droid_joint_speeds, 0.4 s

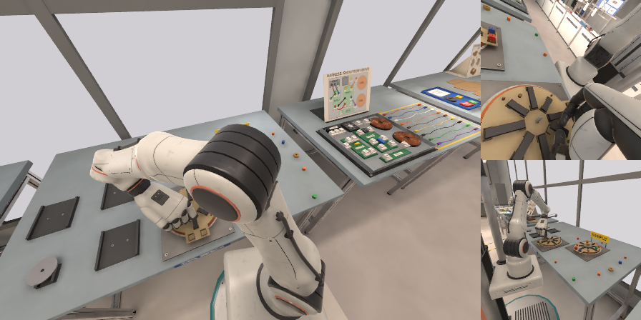R joints -57 20 99 -42 120 138, 302 325 42, 1 -1 -100, -53 -85 0, 0, tips 25 51 154, 26 82 156, 9 64 89, -14 61 79, -31 60 72. Torso joints 424. Base. Head -8 47. Camera 19 147 630, 68 -10 -73, -14 -99 0

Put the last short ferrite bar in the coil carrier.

[-0.01, 0.01, 0.01, 0.03, -0.03, 0.04, 1.00, 0.000, 0.000, 0.000, 0.000, 0.000, 0.000, 0.000, 0.000, 0.000, 0.000, 0.000, 0.000, 0.000, 0.000, 0.000, 0.000, 0.000, 0.000, 0.000, 0.00, 0.00]
